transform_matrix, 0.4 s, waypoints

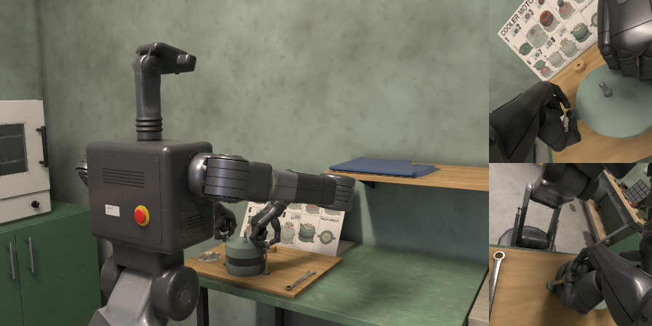R 403 -79 105, 1 0 -100, -85 53 0, 12, tips 17 28 106, 18 66 108, 7 43 74, -10 40 66, -21 39 59. L 404 82 105, 0 0 -100, -100 -1 0, 12, tips 17 -28 107, 18 -66 108, 7 -44 74, -10 -41 66, -22 -39 60. Base. Camera -832 -853 595, 81 56 -15, 56 -83 -2
right matrix: -0.525 -0.851 0.006 0.403 -0.851 0.525 0.001 -0.079 -0.004 -0.005 -1.000 0.105; gripper: 0.012; thumb: 0.017 0.028 0.106; index: 0.018 0.066 0.108; middle: 0.007 0.043 0.074; ring: -0.010 0.040 0.066; little: -0.021 0.039 0.059
left matrix: 0.011 -1.000 0.001 0.404 -1.000 -0.011 0.002 0.082 -0.002 -0.001 -1.000 0.105; gripper: 0.012; thumb: 0.017 -0.028 0.107; index: 0.018 -0.066 0.108; middle: 0.007 -0.044 0.074; ring: -0.010 -0.041 0.066; little: -0.022 -0.039 0.060
base: 0.000 0.000 0.000

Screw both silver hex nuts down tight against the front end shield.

right matrix: -0.228 -0.974 0.004 0.402 -0.974 0.228 0.003 -0.077 -0.004 -0.004 -1.000 0.105; little: -0.021 0.039 0.060
left matrix: 0.331 -0.944 -0.002 0.404 -0.944 -0.331 -0.002 0.081 0.001 0.003 -1.000 0.105; little: -0.021 -0.039 0.059
